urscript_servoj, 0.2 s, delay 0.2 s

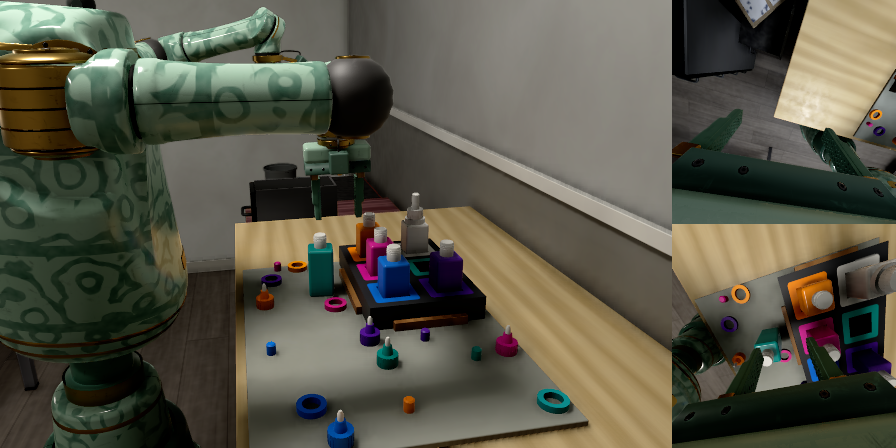R joints 95 8 -94 94 121 -104 36, 420 30 152, 1 1 -100, 99 -13 1, 60. L joints 125 87 -106 112 141 -126 70, 367 458 254, 1 0 -100, 0 -100 0, 110. Torso joints 367. Base. Camera 196 -868 449, 22 92 -33, 97 -24 -2
servoj([1.6534, 0.1369, -1.6362, 1.6380, 2.1042, -1.8099, 0.6310]) # right
rq_move(116) # right
servoj([2.1756, 1.5201, -1.8505, 1.9505, 2.4567, -2.2009, 1.2152]) # left
rq_move(0) # left
set_torso([0.367])
set_base([0.000, 0.000, 0.0000])

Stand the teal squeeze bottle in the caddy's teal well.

servoj([1.6671, 0.2107, -1.6792, 1.8363, 2.0801, -1.7681, 0.7852]) # right
